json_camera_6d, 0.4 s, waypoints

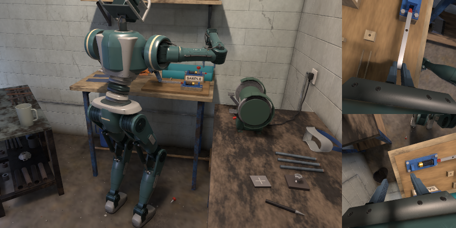R 255 -323 1698, -2 91 42, -98 -10 17, 60. L -78 -245 1822, 39 87 31, -18 40 -90, 11. Base. Camera 1424, 2 -91 -41
{"right": {"position": [0.255, -0.323, 1.698], "rotation": [-0.201, 0.411, -0.889, -0.979, -0.101, 0.174], "gripper": 0.060}, "left": {"position": [-0.078, -0.245, 1.822], "rotation": [0.905, -0.294, -0.308, -0.176, 0.401, -0.899], "gripper": 0.011}, "base": [0.000, 0.000, 0.000]}

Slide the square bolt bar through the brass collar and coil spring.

{"right": {"position": [0.255, -0.323, 1.698], "rotation": [-0.201, 0.411, -0.889, -0.979, -0.101, 0.175], "gripper": 0.060}, "left": {"position": [0.020, -0.235, 1.807], "rotation": [0.900, -0.302, -0.314, -0.179, 0.400, -0.899], "gripper": 0.000}, "base": [0.000, 0.000, 0.000]}
